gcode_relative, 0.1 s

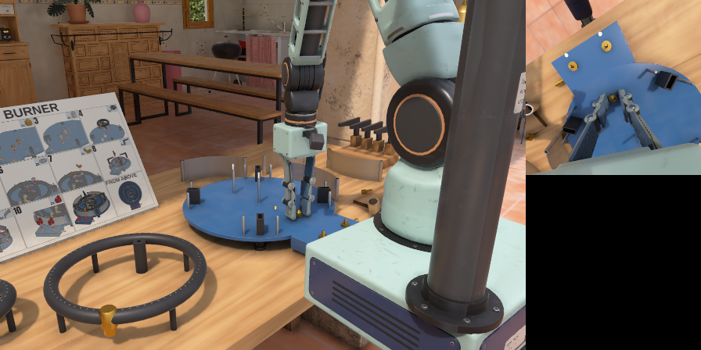R 395 -101 62, 0 0 -100, 9 100 0, 26. Base. Camera -263 520 462, 73 -59 -34, -62 -78 0

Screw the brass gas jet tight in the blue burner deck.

G91 G1 X0.0 Y0.0 Z0.0 A-0.1 B-0.1 C12.1 S25.6
